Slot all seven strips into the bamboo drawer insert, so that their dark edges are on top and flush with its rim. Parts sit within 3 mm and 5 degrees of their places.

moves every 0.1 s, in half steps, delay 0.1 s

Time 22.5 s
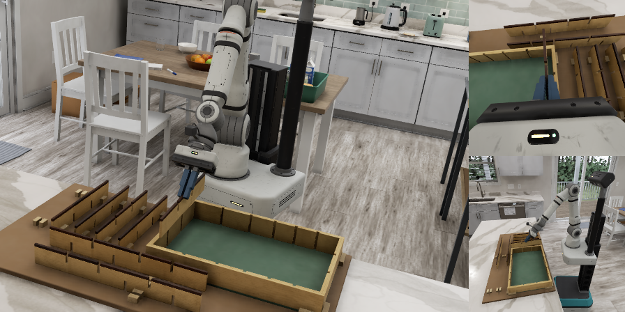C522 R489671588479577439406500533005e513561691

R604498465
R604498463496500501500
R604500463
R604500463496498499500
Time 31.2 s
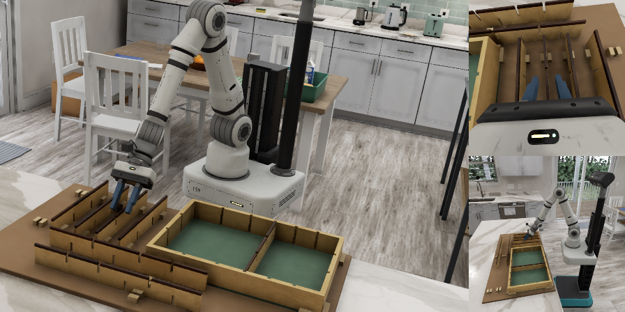C522 R444693601478573436406501533034e488569676

R500512500
hold
hold
R500500500500500500466
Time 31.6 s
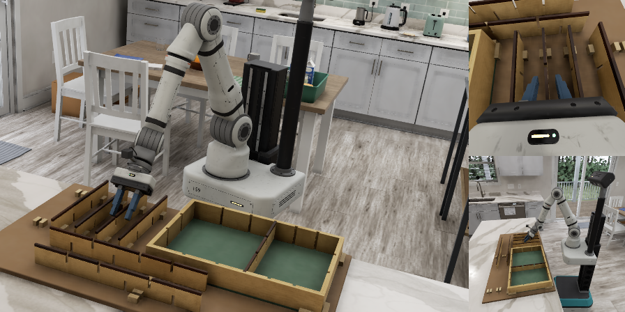C522 R444696601478573436406501533034e486571673

hold
hold
hold
hold
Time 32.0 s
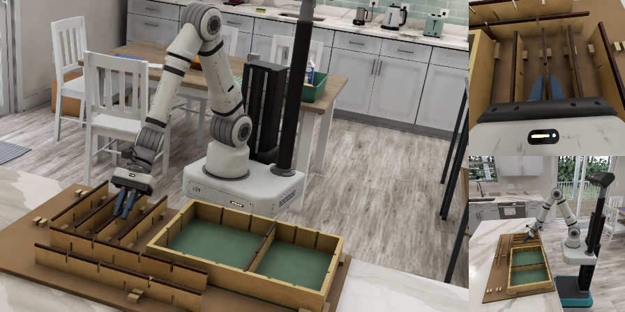C522 R444696601478573436406501533015e486571673

hold
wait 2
R500486500
R500470500
R501444502
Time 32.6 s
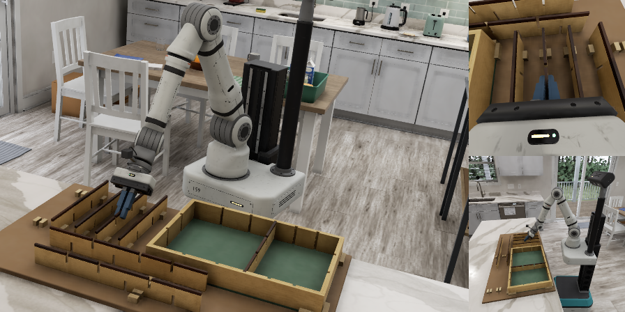C522 R444696601478573436406501533005e486570673

R504426501
R518418496
R536428489
R566450476501500497500
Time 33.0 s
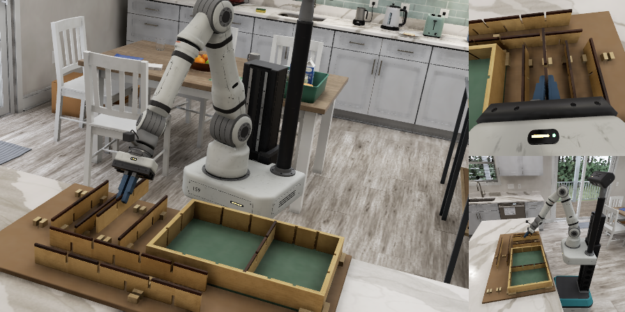C522 R445684601478573436406501533005e495565683

R592472467505498496500
R606488464507498495500
R608494463507498495500
R609498465507498495500
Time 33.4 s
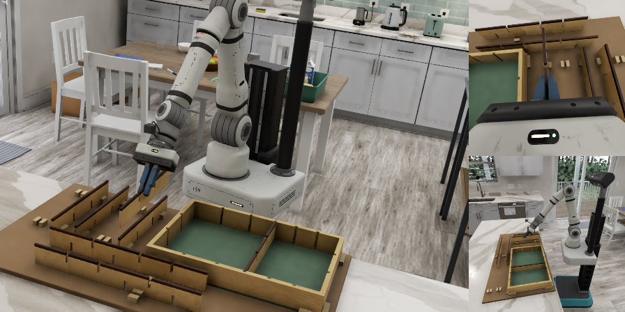C522 R462674595479576438406501533005e505562688

R608498463505498496500
R606498464504498499500
R606500464
R606500464
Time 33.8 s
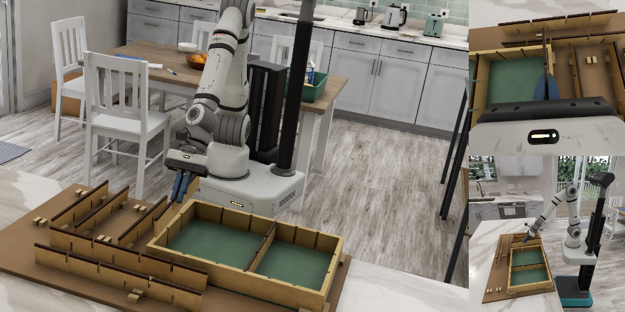C522 R485674587481579441405502532005e511562687

R605500462500500500500
R605498462500500500500
R606500464501500502500
R606498464499500503500
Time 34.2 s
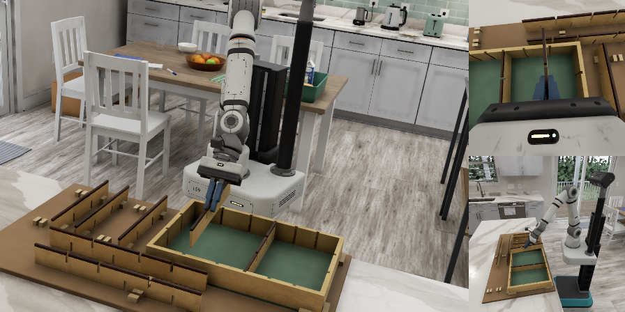C522 R507674580481579442405501532005e517563682

R606498464496500501500
R605498462496500501500
R605500462494500502500
R608500463494500500500
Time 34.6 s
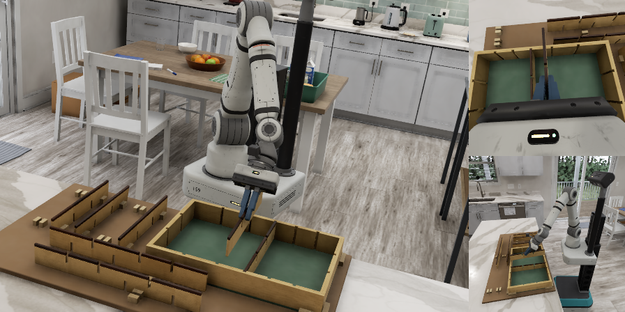C522 R529674572479577440405499533005e525565675

R608500463494500500500
R604500465494500500500
R600502464
R585504470496500499500
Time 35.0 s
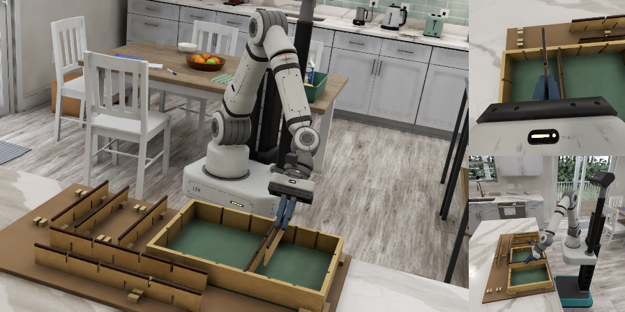C522 R552674565478575437406500533005e535570667

R564508477
R538512488
R519516495
R506516498
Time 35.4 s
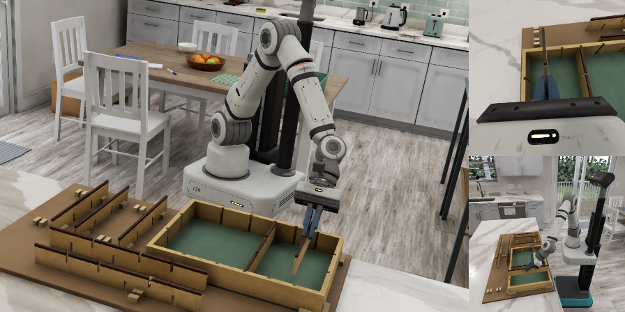C522 R566676560478574436406500533005e542575662

R502512499
R500508500
R498506501
hold
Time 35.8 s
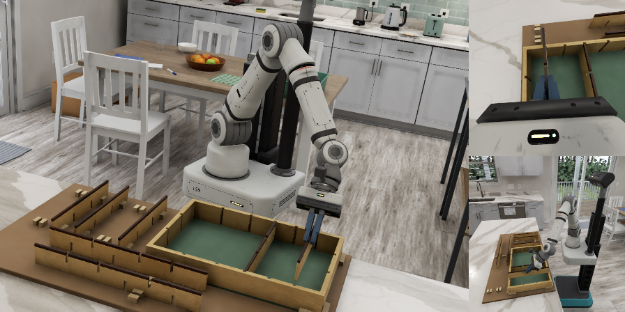C522 R567679559478574436406500533005e544576660

hold
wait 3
R500502500
R500506500
R500510500
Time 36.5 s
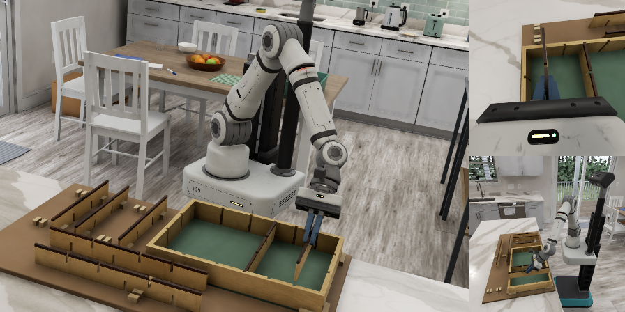C522 R566679559478574436406500533005e544576660

R500512500
R501516502
R501518502
R500520500
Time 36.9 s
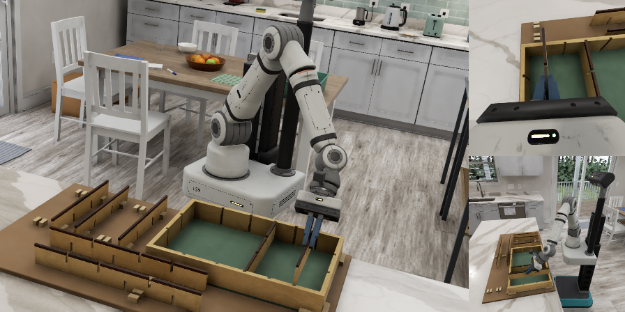C522 R566681559478574436406500533005e544577659

R500524500
R500530500
R500532500
R500532500
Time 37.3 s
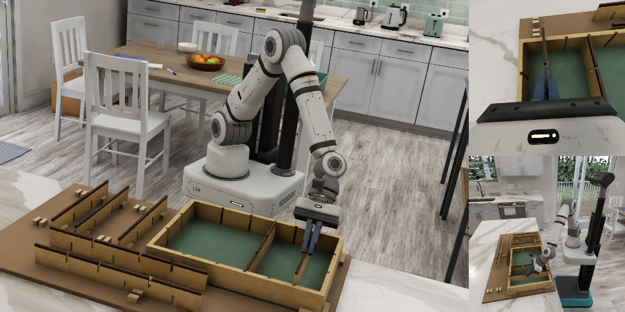C522 R566687559478574436406500533005e546579656

R500530500
R501524502
R501518502
R500512500
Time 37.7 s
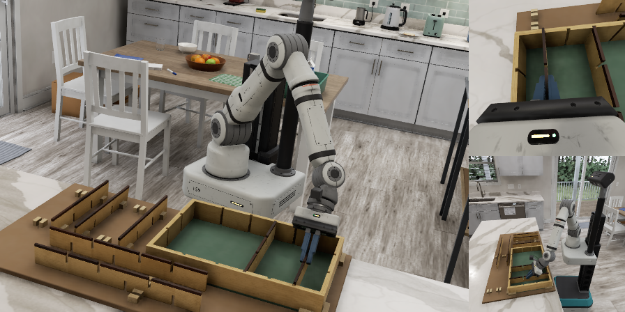C522 R566693559478574436406500533005e547582653

R500506500
R500502500
hold
hold
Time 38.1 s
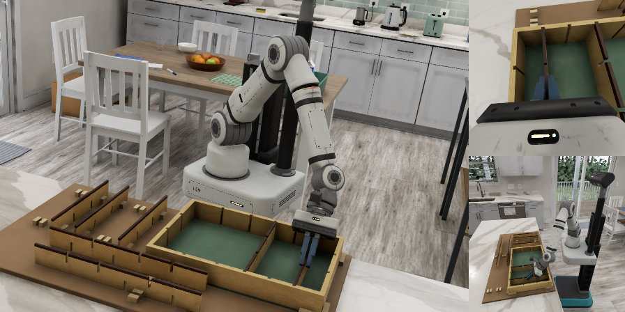C522 R566695560478574436406500533005e548583652

R500500500500500500515
hold
hold
hold
hold
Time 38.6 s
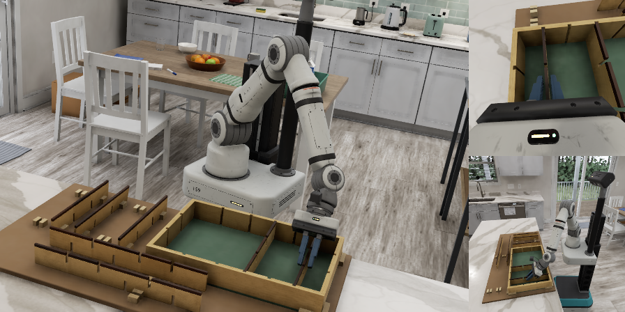C522 R567695560478574436406500533019e548583652

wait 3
R498486501
R498470501500500500514
R493444498499496498500
R483430495499492498500
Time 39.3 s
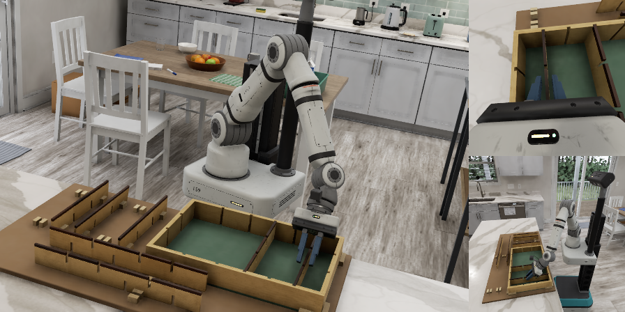C522 R566694560478574436406500533020e547581654

R451438488500482500500
R419458480501472504500
R399478475501466504500
R399486473501464504500
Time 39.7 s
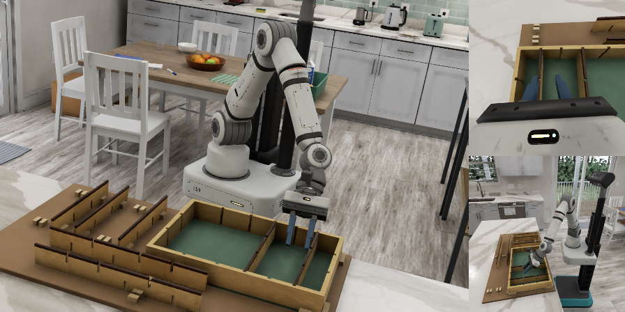C522 R560681558484574434403501524034e537574660

R404492475501462504500
R404494475501462502500
R406498476500462500500
R409496477500462500500
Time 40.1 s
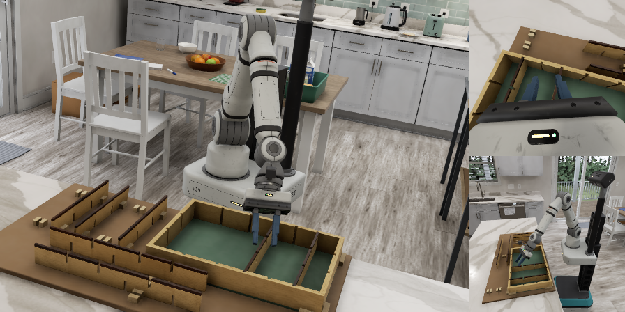C522 R536679552502574433400498494034e524572660

R410498479500462500500
R410498479502462499500
R412498479502462499500
R413498478502462499500
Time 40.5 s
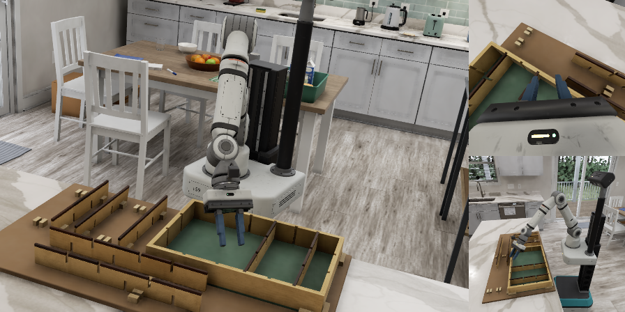C522 R517678547521574436406499467034e511574656

R414500480499462498500
R415500482501462497500
R415500484501462497500
R417498483502462499500
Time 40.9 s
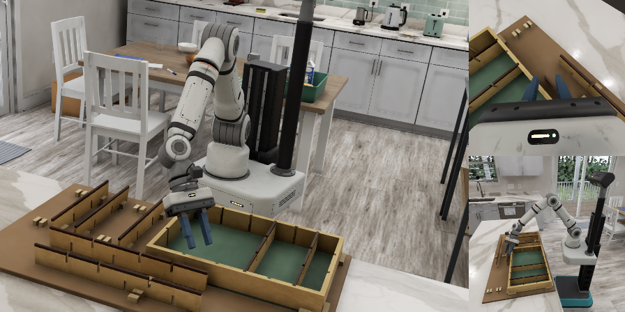C522 R501678543536574444416500445034e499581649

R417500481502462499500
R415500482502462499500
R413502482502462499500
R411500483503462501500
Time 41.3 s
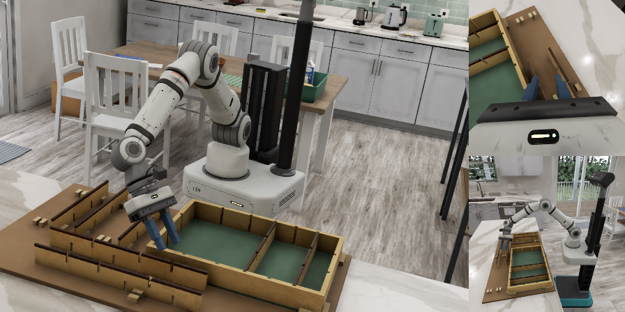C522 R481678539552575459437502422034e485593640

R413502482501464502500
R419504482499468503500
R436504487499476503500
R454504491499484503500
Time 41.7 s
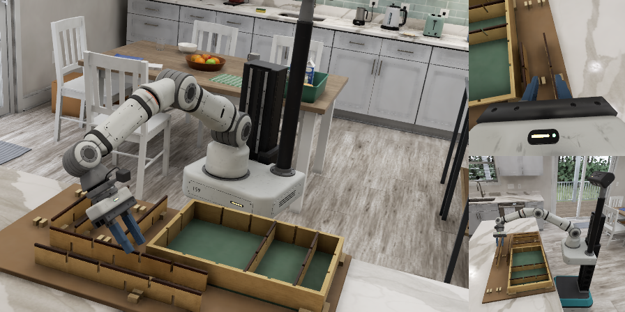C522 R465679536560576473457502410034e473613631

R475506496499490503500
R490512497
R499510498
R500508500
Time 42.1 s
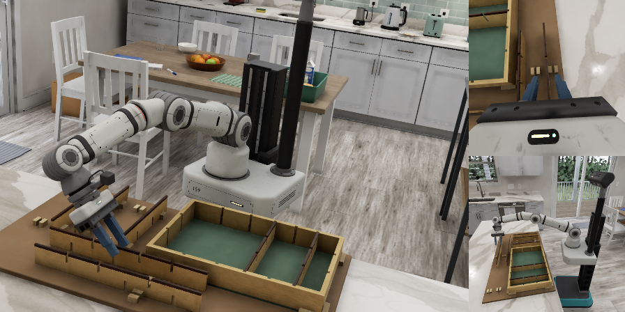C522 R457681535561576480467501406034e468625627

hold
hold
hold
hold
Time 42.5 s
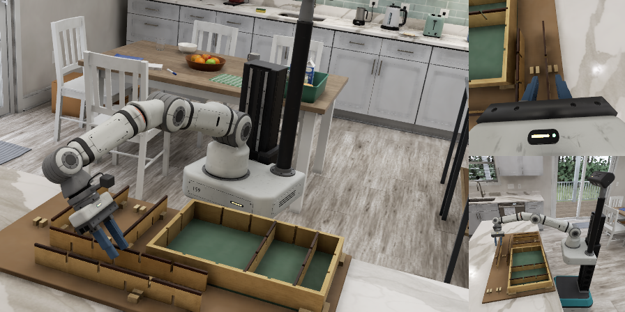C522 R457682535561576479467501406034e468625627

hold
R502514499
R502530499
R502552499
R500564500
R501558502
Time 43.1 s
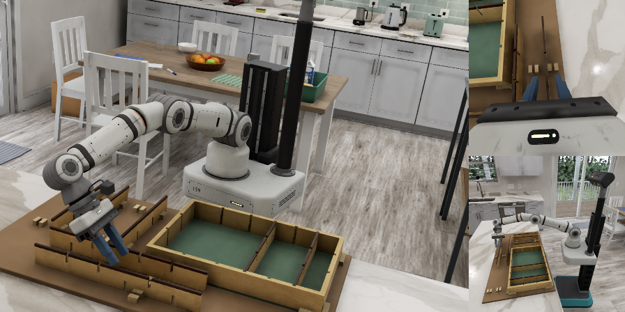C522 R457686535561576479467501406034e468627626

R500540500
R500518500
hold
hold
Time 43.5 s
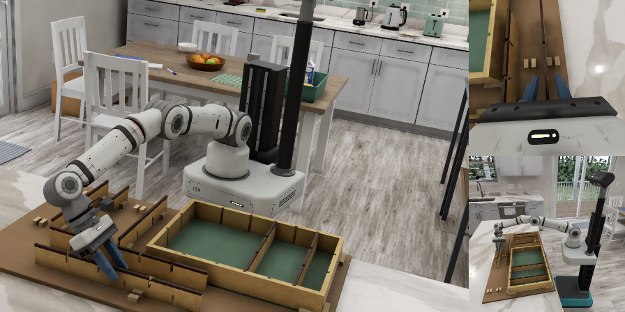C522 R457697535561576479467501406034e467630625

R501500502500500500466
hold
hold
R500498500
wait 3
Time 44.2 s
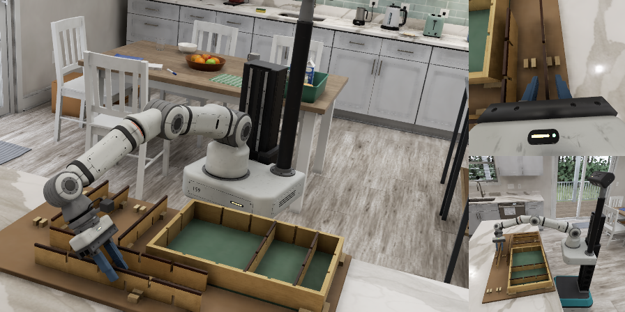C522 R457697535561576479467501406033e467630625

hold
hold
hold
hold
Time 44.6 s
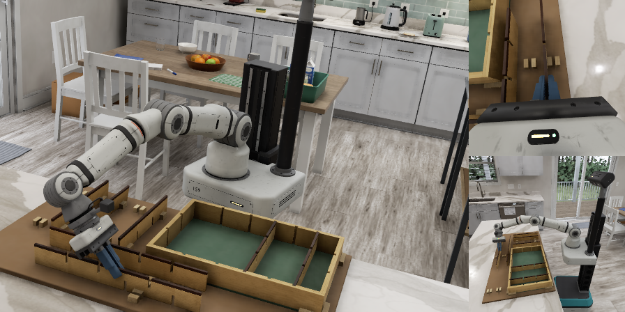C522 R457697535561576479467501406006e467630625

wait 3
R500488500
R500470500
R500442500
R503422501
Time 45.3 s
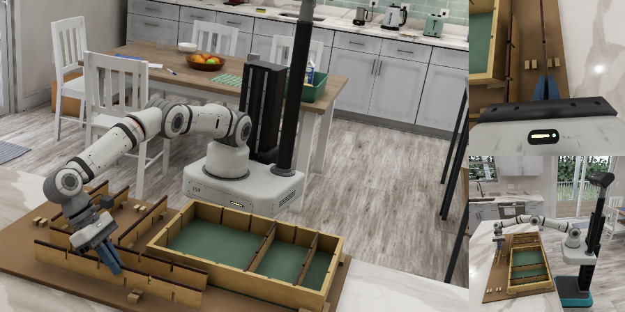C522 R457693535561576480467501406006e467630626

R520412510
R545420518
R574442529502498499500
R593470539
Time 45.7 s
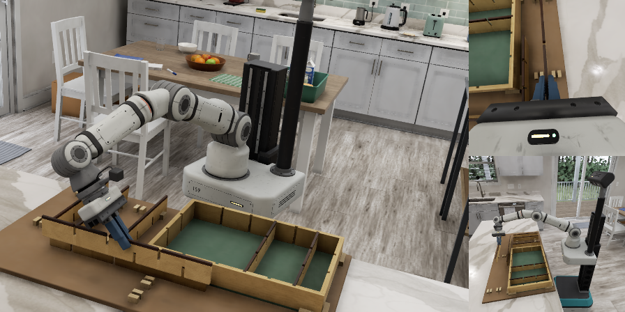C522 R461678536561576479467501406006e471618629

R602488542
R603492544
R603494544
R602496542
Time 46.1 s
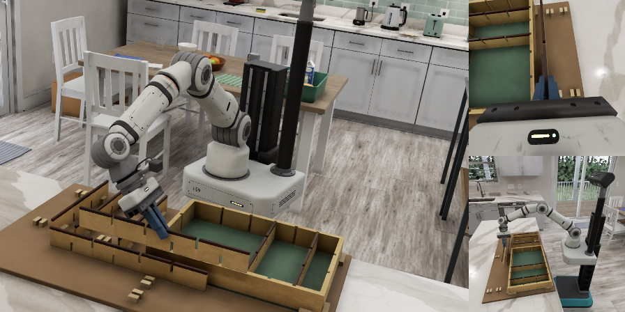C522 R484674545561576480467501405006e483598636

R602496542500500500500
R602498542
R602500542
R602500540500500500500
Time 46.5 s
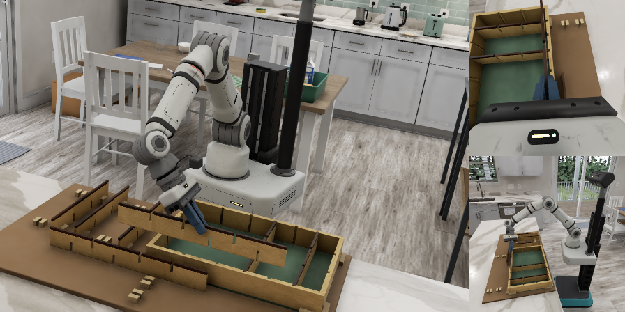C522 R503674553561577480467501406006e494586644

R599502539
R595502538
R578506534
R558508526
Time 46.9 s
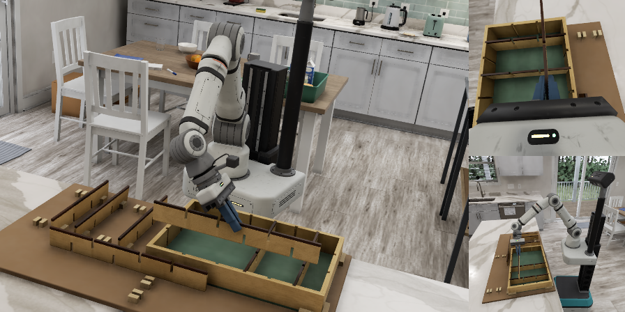C522 R526674562561577479467501406006e504578651

R535514515
R517516507
R504516501
R500512500
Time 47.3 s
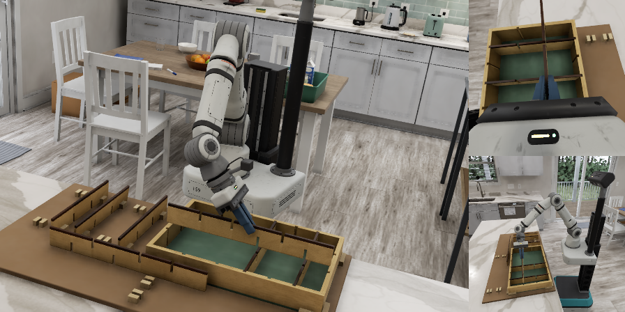C522 R532677565561577480467501406006e508577652

R498508501
R500506500
hold
R500500500
